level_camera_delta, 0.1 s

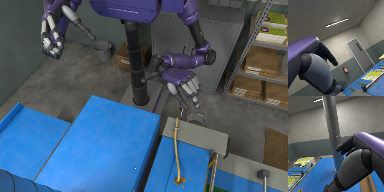R -342 511 698, 57 57 -59, -46 -37 -81, 168, tips 26 -19 216, 37 182 218, 7 183 219, -22 184 213, -49 181 180. L 206 840 536, 46 59 -67, -40 81 44, 42, tips 26 -33 218, 27 -126 220, 11 -76 130, -17 -70 116, -37 -68 104. Camera 2107, -5 81 59, 100 6 0

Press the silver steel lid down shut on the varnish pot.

R500499500500500500500t500500500 L471542540501507485491t501492498i501511498m500500498r500499498l501500498
